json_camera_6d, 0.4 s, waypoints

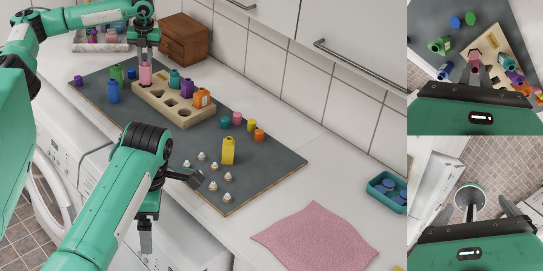R -106 176 1041, -3 78 63, -3 63 -78, 110. L -204 -262 1833, -3 77 63, 99 10 -7, 21. Base. Camera 1101, 3 -78 -63
{"right": {"position": [-0.106, 0.176, 1.041], "rotation": [0.999, 0.045, -0.001, -0.029, 0.628, -0.777], "gripper": 0.110}, "left": {"position": [-0.204, -0.262, 1.833], "rotation": [0.114, -0.625, 0.772, 0.993, 0.099, -0.066], "gripper": 0.021}, "base": [0.000, 0.000, 0.000]}

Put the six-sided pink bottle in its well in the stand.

{"right": {"position": [-0.107, 0.177, 1.040], "rotation": [0.999, 0.044, -0.002, -0.030, 0.628, -0.778], "gripper": 0.110}, "left": {"position": [-0.207, -0.246, 1.846], "rotation": [0.105, -0.624, 0.774, 0.994, 0.096, -0.058], "gripper": 0.000}, "base": [0.000, 0.000, 0.000]}
